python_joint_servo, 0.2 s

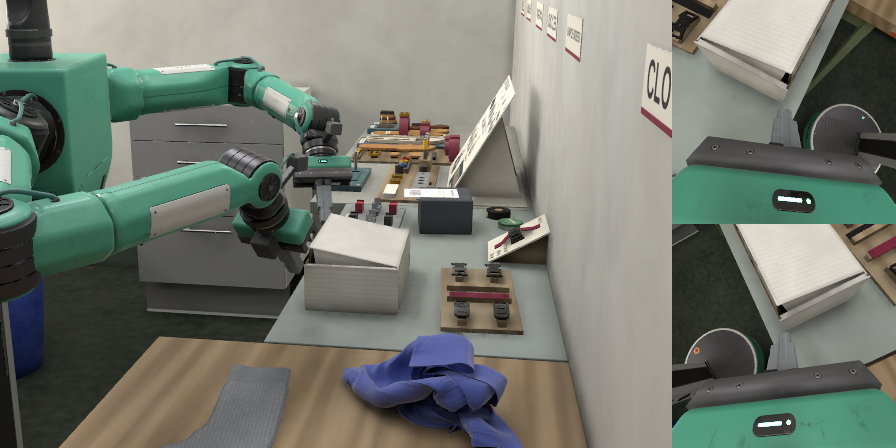R joints 62 76 -64 125 -85 56 -16, 503 -259 90, 29 55 -78, 88 -48 -2, 0. L joints 91 42 -97 108 -75 48 -24, 561 46 81, 5 -62 -78, -99 -11 2, 0. Torso joints 523. Base. Camera 512 -1534 513, 4 96 -27, 100 -4 0
right.servo_j([1.091, 1.323, -1.117, 2.187, -1.486, 0.978, -0.279])
right.gripper.move(0.000)
left.servo_j([1.593, 0.735, -1.694, 1.889, -1.317, 0.838, -0.416])
left.gripper.move(0.000)
torso.move(0.523)
base.move(0.000, 0.000, 0.000)

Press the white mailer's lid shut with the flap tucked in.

right.servo_j([1.066, 1.360, -1.117, 2.284, -1.612, 0.877, 0.042])
right.gripper.move(0.036)
left.servo_j([1.614, 0.774, -1.742, 2.011, -1.485, 0.711, -0.044])
left.gripper.move(0.040)
